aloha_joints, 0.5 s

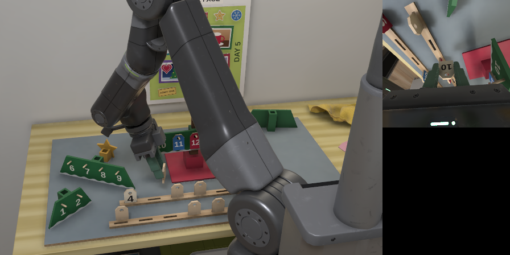R joints -36 45 98 -15 54 -28, 450 147 87, -10 -33 -94, 96 -28 0, 30. Torso joints 504. Base. Camera -545 274 838, 83 -17 -53, -19 -98 1
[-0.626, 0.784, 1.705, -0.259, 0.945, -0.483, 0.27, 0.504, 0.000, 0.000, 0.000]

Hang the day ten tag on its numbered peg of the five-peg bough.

[-0.629, 0.682, 1.909, -0.595, 0.648, -1.025, 0.00, 0.504, 0.000, 0.000, 0.000]
